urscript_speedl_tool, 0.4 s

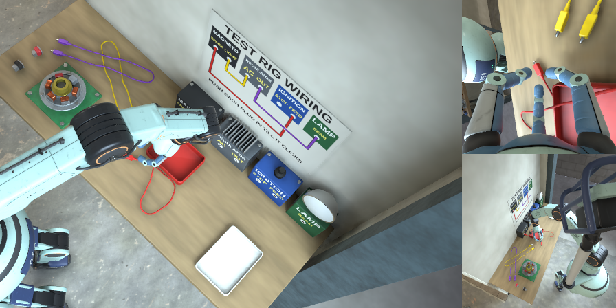R -28 1431 535, -65 76 -5, 76 65 5, 28, tips 0 -22 147, 19 11 147, -19 11 146. Base. Camera 1476, 15 92 35, 99 -16 0

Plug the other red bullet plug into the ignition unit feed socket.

speedl(in_tool([-0.020, -0.010, 0.068, 0.15, -0.02, -0.03]), a=5)
rq_move(205)
set_thumb([0.000, 0.000, 0.000])
set_index([0.000, 0.000, 0.000])
set_middle([0.000, 0.000, 0.000])
set_base([0.000, 0.000, 0.000])
